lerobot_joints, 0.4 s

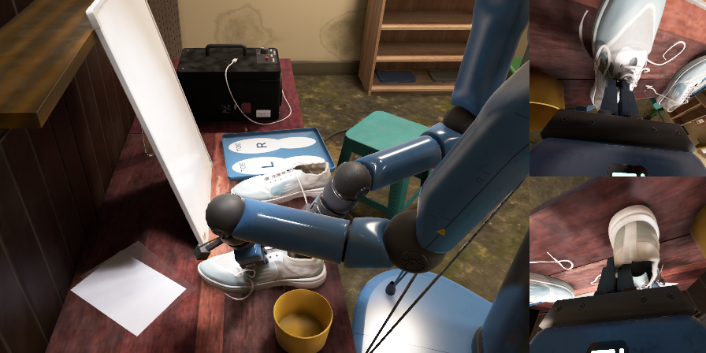R joints -44 -7 97 -15 -70 40, 395 15 57, 42 6 -91, -12 99 1, 8. L joints -4 12 78 27 -98 -154, 470 87 80, -17 -44 -88, 37 -85 36, 10. Torso joints 497. Base. Camera 293 772 825, 19 -78 -60, -97 -25 1
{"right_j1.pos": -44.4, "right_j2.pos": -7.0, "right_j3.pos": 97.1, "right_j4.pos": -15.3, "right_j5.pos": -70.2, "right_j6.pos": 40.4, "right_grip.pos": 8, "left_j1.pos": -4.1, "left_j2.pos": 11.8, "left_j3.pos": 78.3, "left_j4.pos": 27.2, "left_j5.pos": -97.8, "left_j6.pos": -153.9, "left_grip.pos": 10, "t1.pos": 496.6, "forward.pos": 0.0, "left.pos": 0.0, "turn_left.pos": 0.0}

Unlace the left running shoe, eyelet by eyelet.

{"right_j1.pos": -44.1, "right_j2.pos": -7.0, "right_j3.pos": 96.5, "right_j4.pos": -15.0, "right_j5.pos": -69.7, "right_j6.pos": 40.0, "right_grip.pos": 0, "left_j1.pos": -3.9, "left_j2.pos": 12.7, "left_j3.pos": 76.3, "left_j4.pos": 27.1, "left_j5.pos": -96.9, "left_j6.pos": -154.5, "left_grip.pos": 10, "t1.pos": 496.3, "forward.pos": 0.1, "left.pos": 0.0, "turn_left.pos": 0.0}
